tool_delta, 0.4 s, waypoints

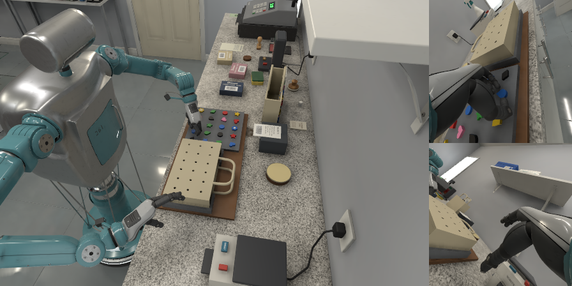R -132 705 408, 65 63 41, 52 -77 37, 96, tips 15 -12 123, 21 106 124, 4 106 125. L -90 832 878, 0 100 0, -47 0 88, 16, tips 17 -25 107, 17 -69 108, 6 -43 74. Base. Camera 859, 0 72 70, 100 0 0

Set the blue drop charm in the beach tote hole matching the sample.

L500500510500500500501t499499499i500500500m500500500 B500500500
